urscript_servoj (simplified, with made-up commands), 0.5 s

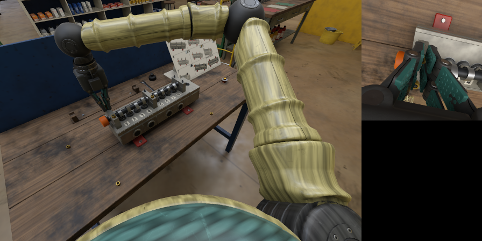R joints 111 23 81 105 -72 -85 -116, 656 71 183, 1 0 -100, 27 -96 0, 6. Torso joints 583. Base. Camera 124 -31 571, 63 -26 -73, -38 -92 0
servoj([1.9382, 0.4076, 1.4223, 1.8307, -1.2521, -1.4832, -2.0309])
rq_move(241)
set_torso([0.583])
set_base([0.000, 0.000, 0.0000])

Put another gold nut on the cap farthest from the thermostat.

servoj([1.9349, 0.4087, 1.4167, 1.8356, -1.2571, -1.4756, -2.0286])
rq_move(255)
